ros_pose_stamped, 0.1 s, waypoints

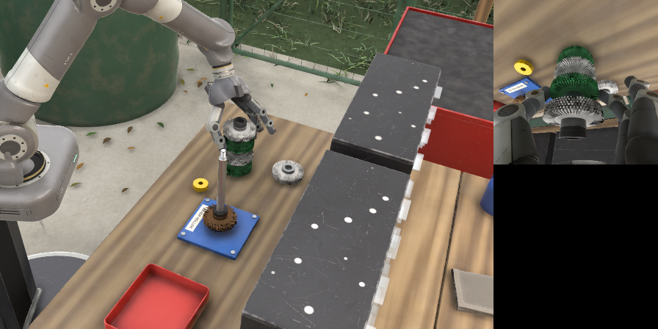R 588 222 109, 28 -36 -89, 79 61 0, 83, tips 0 -57 176, 30 95 176, 0 49 178, -30 95 176. Camera 562 -985 1012, 4 77 -64, 100 1 7
pose: {position: {x: 0.5882, y: 0.2221, z: 0.1086}, orientation: {x: 0.430, y: 0.872, z: -0.102, w: 0.210}}
gripper: {position: 0.0828}
thumb: {thumb_x: 0.0000, thumb_y: -0.0569, thumb_z: 0.1760}
index: {index_x: 0.0303, index_y: 0.0954, index_z: 0.1759}
middle: {middle_x: 0.0000, middle_y: 0.0493, middle_z: 0.1777}
ring: {ring_x: -0.0303, ring_y: 0.0947, ring_z: 0.1763}

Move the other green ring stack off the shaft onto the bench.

pose: {position: {x: 0.5884, y: 0.2220, z: 0.1061}, orientation: {x: 0.435, y: 0.870, z: -0.102, w: 0.210}}
gripper: {position: 0.0686}
thumb: {thumb_x: 0.0000, thumb_y: -0.0265, thumb_z: 0.1709}
index: {index_x: 0.0303, index_y: 0.0955, index_z: 0.1758}
middle: {middle_x: 0.0000, middle_y: 0.0054, middle_z: 0.1658}
ring: {ring_x: -0.0303, ring_y: 0.0952, ring_z: 0.1760}
